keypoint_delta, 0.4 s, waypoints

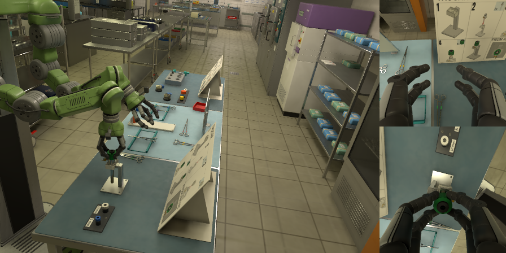R -245 628 940, 0 100 0, -99 0 -13, 13, tips 19 -14 145, 18 15 146, -18 12 146, -18 -12 146. L -115 563 1128, 67 72 -14, -21 1 -98, 52, tips 18 34 146, 18 -34 147, -18 -33 147, -18 34 147. Base. Camera 792, 5 45 89, 99 -10 0

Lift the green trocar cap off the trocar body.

R501497499481499510517499491t499508496i500485494m500486494r500514494 L500500500501500504499500496t500499500i500500500m500500500r500500500 B500500500
